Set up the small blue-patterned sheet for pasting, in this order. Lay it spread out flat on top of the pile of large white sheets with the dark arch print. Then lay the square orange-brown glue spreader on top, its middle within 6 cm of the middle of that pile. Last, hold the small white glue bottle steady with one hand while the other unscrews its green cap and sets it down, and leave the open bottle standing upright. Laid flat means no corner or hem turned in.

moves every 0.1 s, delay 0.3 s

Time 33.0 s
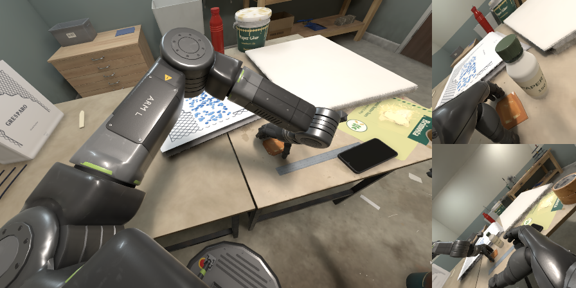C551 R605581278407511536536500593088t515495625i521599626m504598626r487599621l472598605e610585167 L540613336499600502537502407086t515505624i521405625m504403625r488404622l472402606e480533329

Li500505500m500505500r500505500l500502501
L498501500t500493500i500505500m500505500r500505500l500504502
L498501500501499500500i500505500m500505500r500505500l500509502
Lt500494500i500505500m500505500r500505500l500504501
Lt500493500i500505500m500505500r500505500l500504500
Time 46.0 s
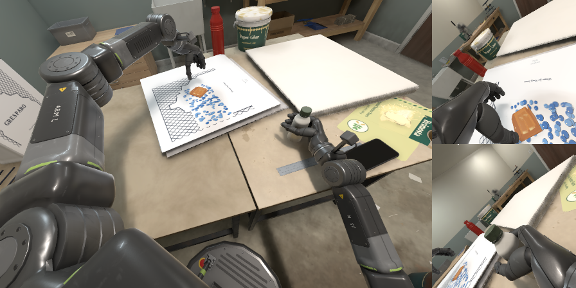C551 R552599350425511566566500575021t515525625i521567626m504554626r488557622l472596606e577617225 L469583420500600501448501414083t515502624i521404625m504404625r488404622l473405606e420537330

Rt500498500i500495500r500500499
Rt500509497i500496498m500498499r500498499l500499500
Rt503529489i499487495m501493496r500496498l500498501
Rt506544477i499480490m501489493r501495498l500497501
Rt505540477i499479490m501490494r501493497l500496501
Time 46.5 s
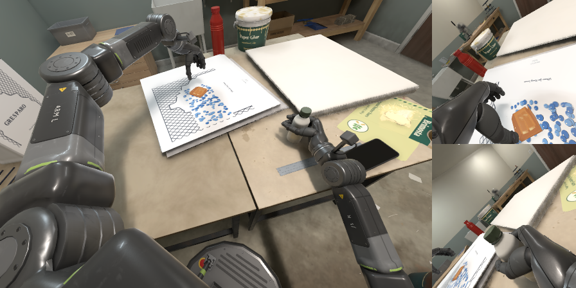C551 R552599350425511566566500575013t515527625i521559626m504550625r488553621l472596606e577617225 L469583420500600501448501414083t515502624i521404625m504404625r488404622l473405606e420537330

Rt504533482r501492496l501498501 L500498499
Rt503529485i500483493l500494502
hold
Ri500484493r501496499l500496501
Lm500501500
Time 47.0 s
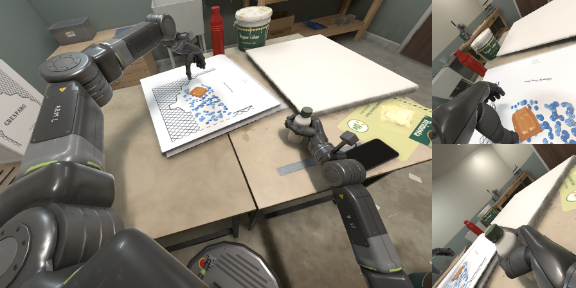C551 R552599350425511566566500575000t517541619i521553621m504543620r488549619l472591608e577617225 L469583421500600501448501414083t515502624i521404625m504404625r488404622l473405606e420537330

Lt500502500i498497500m500514498r500507500l500502501
Lt500506500i496494500m500539482r500534491l501515503
Lt500508499i495492499m501546464r502552469l505546493
Rt502531484r501495498l501499500 Lt500507499i496494499m502534454r502544451l506555467
Lr502521456l504536452
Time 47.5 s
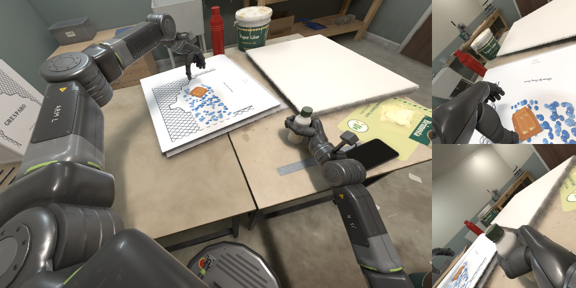C551 R552599350425511566566500575000t517540620i518553621m504542620r488549619l472586610e577617225 L469583421500600501448501414081t515504624i520402625m504413624r488409622l473406607e420537330

Lm501504485r501504476l501510463
hold
Lr500500498l501499497
Rt501530484r501495497l500499500 L501498498t500495501i500501500m500500499r500500498l501499498
R500495499 L505494490501503501500t500489501i499507501r500500499
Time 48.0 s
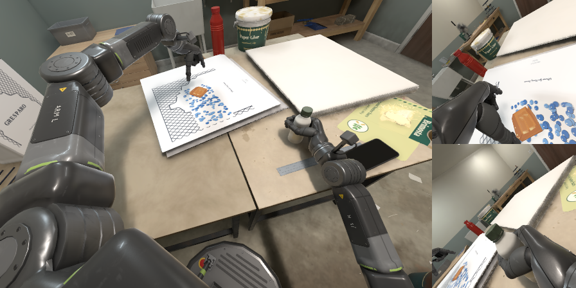C551 R552599350425511566566500575000t517540620i518553621m504542620r488548619l473585610e577617225 L469583421500600501448501414071t515512623i515395624m506456575r490460568l478462563e420537330

R500489499 L510488479504507503500t500485501i500511501
R496480496500499500500 L515481468506510505500t500487500i500509500l500500499
R491475492500498500500 L520477460507513506500t500488500
R481480487501496500500 L523474455507515507500t500487500i500507499e482489489
R470491482501493500500t501528486i501482492m501494498r500498499 L523475454507515508500t500493500i500510500e486489491
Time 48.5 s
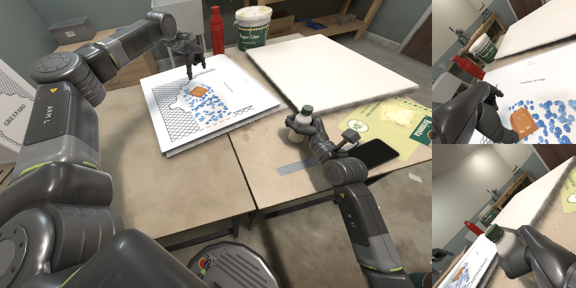C551 R552597350425511566566500575000t516540619i518553621m504542620r488547618l473584610e577617225 L471581415498600505443503418052t515499624i515407627m506457574r490460566l479461560e417536328

R463498479500491500500m501494497 L524475453508515508500t500495500i500511500e490489491
R462500477500491500500m501493496 L523477454507515507500t500497500i500505500
R462500477500491500500i499485493m501492495 L523478454504515506500t500501500
R461499477500491500500 L523478454502515506500t501486498i501514498m500500499r500500498l500500499
R462500477500491500500 L524481453499516505500t500499500i500502500m500500501r500500499l501500500
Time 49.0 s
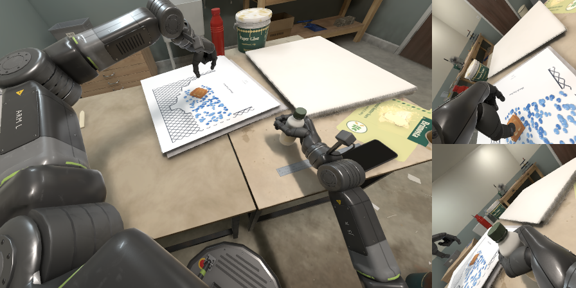C551 R541592344420511558559500581000t516543619i521552622m505542621r488546617l473584610e576618224 L482570396489597520425504435034t515486624i515419626m506457574r490460566l479461560e408532323

R464500478500491500500i502482491m501492494r500499500 L524485454495516504500m500500501r500500501
R468504481500492500500 L522490458490515502500m500500501r500500501l500500501e511489503
R474508484500494500500 L519495465486513501500
R483511489500496500500t501528485i500483492m501492494r501498500 L515500473483510500500
R491512494 L513503477481508499500
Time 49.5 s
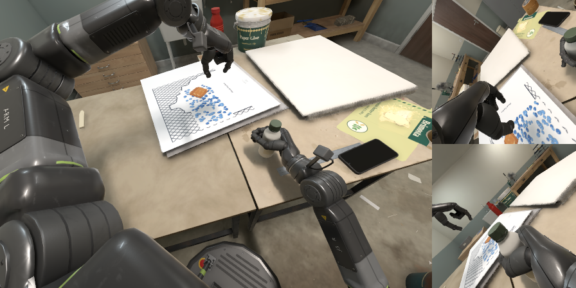C551 R520592332411511545545500589000t516543619i518552622m505541621r488546617l473584610e572621220 L494560372486596526409498458026t515482624i515424625m506457575r490460566l479461559e408527322

R498512498t501528486i499485494r501497499 L511505480481506499500
R500510498i498487495m501491494 L511506481481506499500
R501506498i496489495r500496498 L511506481482507499500
Rt501527486i494491496m501491493 L511506481482507498500
Ri496488495 L511506482482506498500
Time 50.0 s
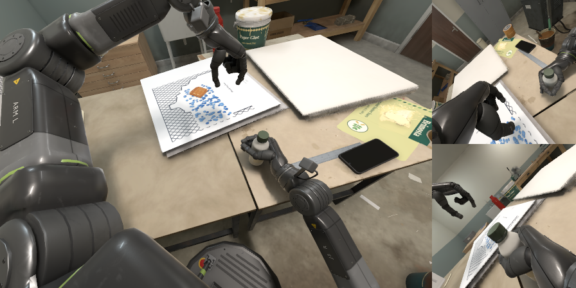C551 R511598327409511540540500592000t516543619i525551622m505540620r489547619l473584610e571623217 L502561355489599496403488479029t515484624i515422626m506457575r490460566l478461560e414526325

Rt501526487i499484493 L511507481482506499500
L511507481482506499500e514506507
Ri500483492m501491493 L511507481482506499500
Ri501482491r500498499 L511507482482506499500
L511508481482507499500
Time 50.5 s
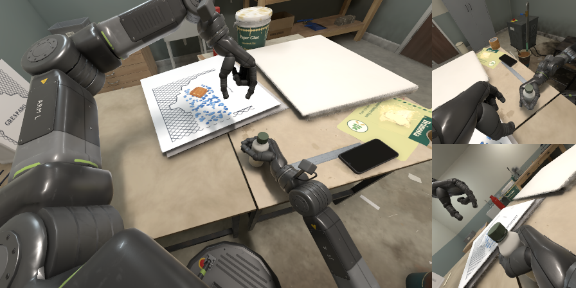C551 R512599327409511539540500592000t516543619i520553622m505540619r488546618l473584610e571623216 L507564346489594467401486494029t515484624i515422626m506457575r490460566l478461560e421530329

Ri500484493m501490492 L511508481482507499500
Ri499486494 L511507480482507499500
L511507480482506499500
Rt500526488i501482492r501498500 L511508480482506499500e517527506
Ri499484493m501490492 L511509480482506499500e517533505
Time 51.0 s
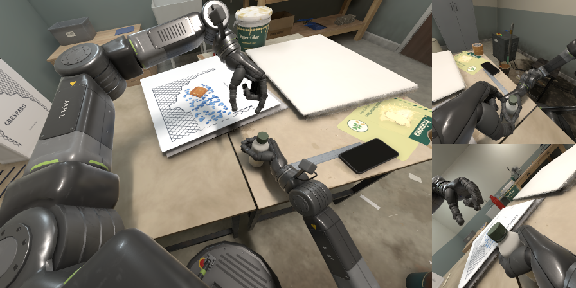C551 R511599326409512539540500592000t516543619i520552622m505540619r488546618l472584610e571623216 L513568335485579440401489511029t515484624i515422626m506457575r490460566l478461560e429535333

L511508481482506499500e517533503
L509506484486505499500e515526502
Rt501526487i497487494m501490492r500496498 L507505488490504499500e511520500
L504502492494502500500
L502500496497501500500
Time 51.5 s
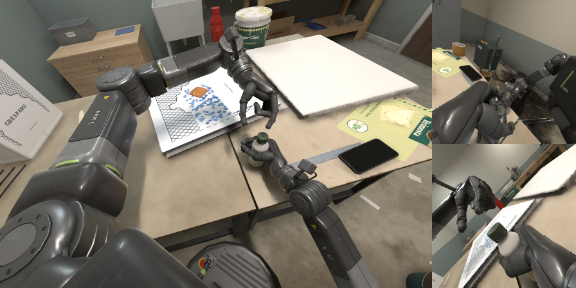C551 R511599326409512540540500592000t516542620i523552622m505539618r489547619l472584610e571623216 L519572324477553419403497526029t515484624i515422626m506457575r490460566l478461560e438549336

Ri500484493
Ri500483492m501490492 L500499499
hold
L501504498
Ri497488494 L502512496e501514499
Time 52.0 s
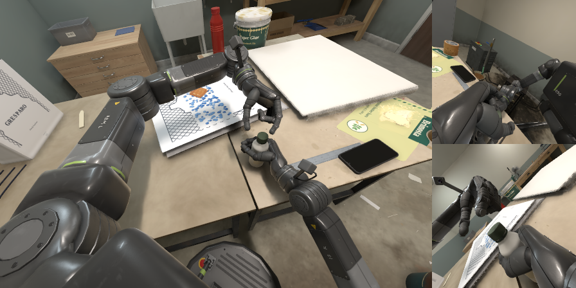C551 R511599327409512539540500592000t516543619i519552622m505539618r488546618l472584610e571623216 L520573321475547415404500529029t515484624i515422626m506457575r490460566l478461560e441555336

L503518495e502522498
L502520496e502523497
Rt501526488i500483492 L502518497e502517497
L501515498
L500509498
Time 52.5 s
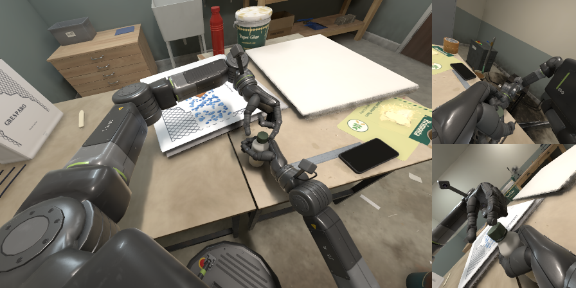C551 R511599326409512539540500592000t516543619i519552622m505538617r488546618l472584610e571623216 L520578320475547415404500529029t515484624i515422626m506457575r490460566l478461560e441559335

Ri498486494 L500504498
hold
hold
Ri501482491m501491492 Lt500498500i500501500
Lt500494500i500505500
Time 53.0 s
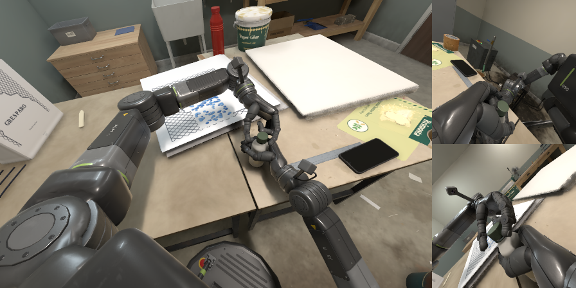C551 R511599326409512540540500592000t516542620i520552622m505538617r488546618l472584610e571623216 L521584320475547415404500529029t515484624i515422626m506457574r490460566l478461560e442564334

hold
Ri500484492m501491493 Lt500495500i500505500
Lt500496500i500506500
Ri499485493 Lt500496500
Ri498487495 Lt500496500i500506500
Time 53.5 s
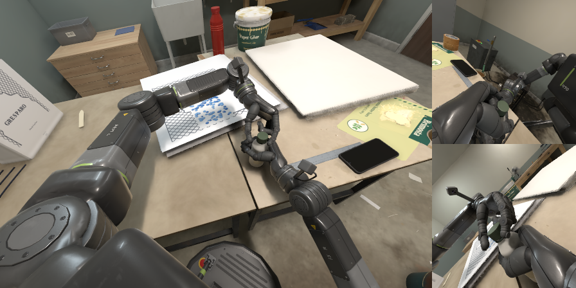C551 R511599326409512540540499592000t516542620i520552622m505537617r488546618l472584610e571623216 L521584320475547415404500529022t515479624i515427626m506457574r490460566l478461560e442564334

Ri497489496 Lt500496500i500506500
Lt500496500i500501500
Ri499483492r501496498 Lt500495500
Lt500495500
Lt500496500
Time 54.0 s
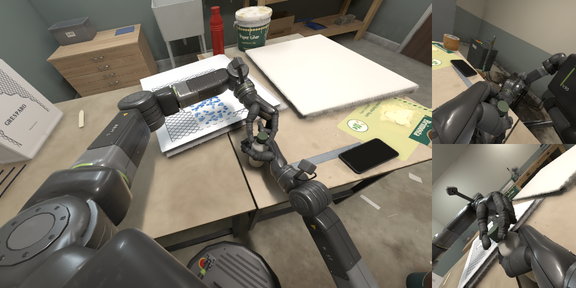C551 R511599326409512540540500592000t516543619i520553623m505537617r488546618l472584610e570623216 L521584320475547415404500529013t515473625i515432626m506457574r490460566l478461560e442564334

Lt500495500
Lt500495500
hold
Lt500495500
Lt501488496i502515496m500500499r500500499l501500499
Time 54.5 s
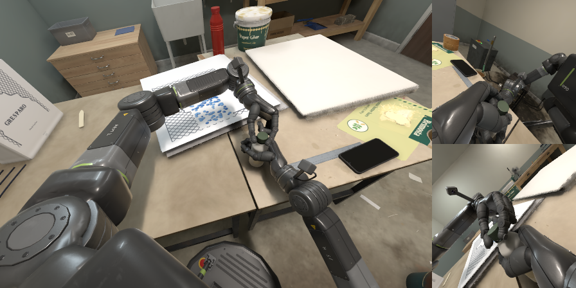C551 R511599326409512540540500592000t516543620i521552622m505537617r488545618l472584610e570623216 L521584320475547415404500529008t515467625i515431626m506457574r490460566l478461560e442564334

Lt503470486i505533487m500500497r500500497l501500497
Lt506459474i508544476
Lt504465481i506535483m500500497r500500497l501500497
Lt504463478i507535481m500500497r500500497l501500498
Lt504460474i507538478m500500497r500500497l500500498
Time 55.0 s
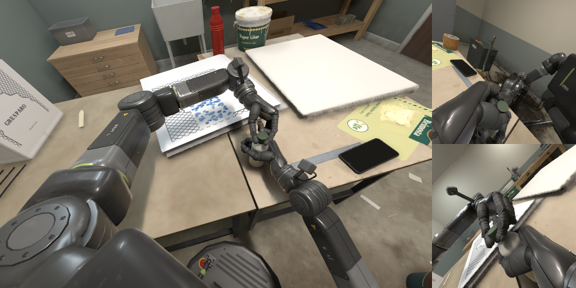C551 R511599326409512540540500592000t516543620i521552622m505537617r488545618l472584610e570623216 L521585320474547415404500529001t516462624i516436625m506456571r490460564l479461558e442564334

Lt505457471i508540475m500500497r500500497l500500498
Lt505458472m500500497r500500497l500500498
L500497500501494500500t505459473m500500498l500499498
L499497500501486500500i508539476r500499498l500499498
L498497501500481500500
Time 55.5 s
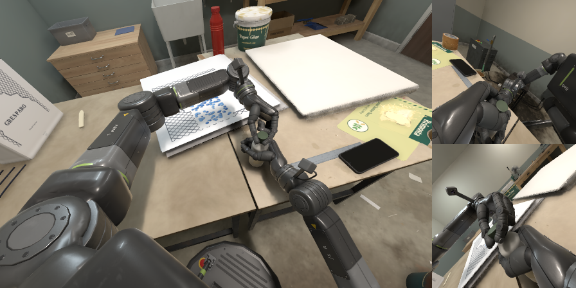C551 R511599326409512539540500592000t516543620i521552622m505537617r488545617l472584610e571623216 L521585319474547415404500529000t517460623i517439624m506453567r490460560l479461555e442564334

L498497501500480499500
L499497501501480499500r499499499l500499499
L500497501501479500500
L500497501500478500500e466493489
L499497501500478499500i507537478r500499499l500499499
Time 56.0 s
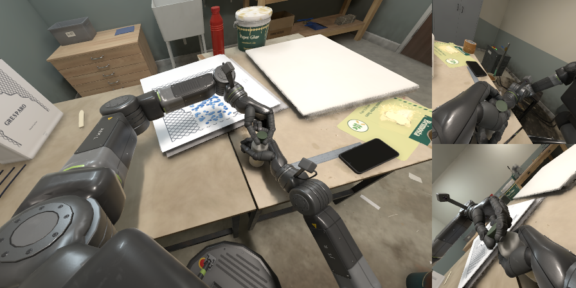C551 R511599326408512538539500592000t516543620i521552622m505537617r488545617l472584610e572622217 L521585319496546412400500505000t516459623i517440623m506451565r490459558l479459552e430565332

L498497501501478499500
R502500499 L498498501501478500500
L498497501501478500500
L499497501501477500500
L499498501501477500500
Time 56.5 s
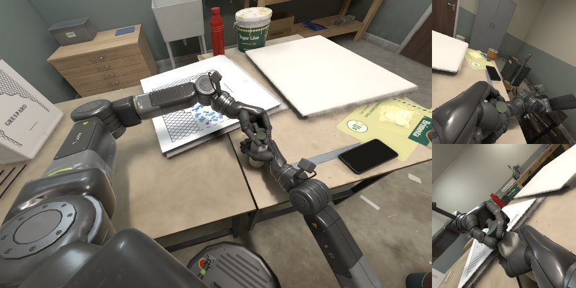C551 R511600327408513537538500593000t516542620i521552622m505537617r488545617l472584610e573622217 L522585319525547415404500471000t516461623i517443623m506450566r490458556l478458551e415563327

L498498500501478499500
L497498500501478499500
L497498501501478500500
L497498501501481500500
Rt502527487m501492494r501497499 L497497500500485500500i506534479m500502500r500499499e491481495
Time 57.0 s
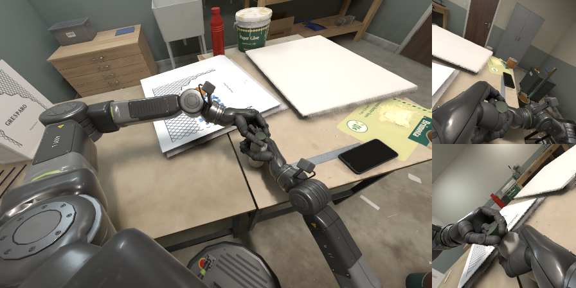C551 R511600327408513538538500592000t516542620i521552622m505537617r488545617l472584610e572622217 L523585319553547430420499440000t517461623i518443623m506451565r490458556l478458551e403559321

L497497499500489500500
L498497499500490500500
L498497498500488500500
L497497498500485501500
L497497499501482501500
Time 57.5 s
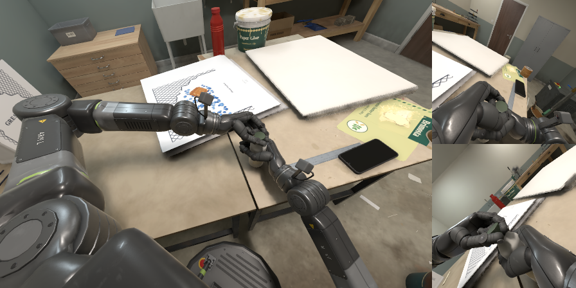C551 R510600327409513539539500592000t516542620i521552622m505537617r489545618l472584610e570623217 L523585319569547445438500422000t518460623i517443623m506452563r490457556l478458551e398551319

L498497499501480500500
L498496499500483499500
L498496499500490499500
hold
hold
